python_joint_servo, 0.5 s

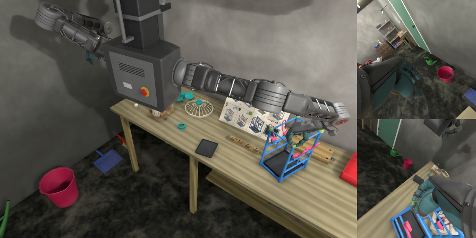R joints 57 107 -88 72 -46 93 40, 188 -694 295, -1 -1 -100, -10 99 0, 10, tips 15 33 124, 23 57 125, 6 59 125, -10 43 56. L joints 43 144 -54 140 108 -101 166, 113 522 453, -1 1 -100, 95 -30 -1, 26, tips 15 -26 124, 24 -68 126, 6 -67 125, -10 -40 66. Torso joints 516. Base. Camera -733 -682 1078, 64 44 -63, 55 -84 -3
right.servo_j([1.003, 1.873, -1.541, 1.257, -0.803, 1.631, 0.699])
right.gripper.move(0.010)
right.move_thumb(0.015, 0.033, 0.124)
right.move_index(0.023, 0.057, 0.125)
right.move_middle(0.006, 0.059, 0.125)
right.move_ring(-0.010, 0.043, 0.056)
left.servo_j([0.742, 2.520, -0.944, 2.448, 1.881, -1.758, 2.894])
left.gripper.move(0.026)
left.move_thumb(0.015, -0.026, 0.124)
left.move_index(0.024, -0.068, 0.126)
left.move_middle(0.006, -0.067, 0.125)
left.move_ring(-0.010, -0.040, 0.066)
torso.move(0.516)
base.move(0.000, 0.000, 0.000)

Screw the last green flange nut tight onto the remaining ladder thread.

right.servo_j([1.029, 2.153, -1.700, 1.529, -0.447, 1.008, 1.385])
right.gripper.move(0.000)
right.move_thumb(0.014, 0.043, 0.121)
right.move_index(0.023, 0.054, 0.124)
right.move_middle(0.006, 0.053, 0.123)
left.servo_j([0.742, 2.520, -0.942, 2.448, 1.882, -1.759, 2.894])
left.gripper.move(0.027)
left.move_thumb(0.015, -0.025, 0.124)
left.move_middle(0.006, -0.068, 0.125)
left.move_ring(-0.010, -0.041, 0.065)
